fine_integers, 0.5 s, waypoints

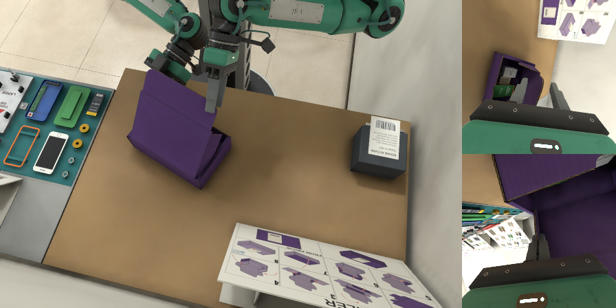R 424 -42 143, 87 -34 -36, 40 91 9, 2. L 435 147 231, 71 2 -70, 70 -4 71, 48. Base. Camera 790 302 876, -36 -12 -93, -28 96 -2
42416,-4220,14310,4633,18895,-1839,208,43494,14750,23096,17887,17398,7709,4809,0,0,0

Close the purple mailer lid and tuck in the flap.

42483,-4300,14199,4686,18886,-1858,100,41223,5957,23467,20396,15027,5486,4809,47,3,0
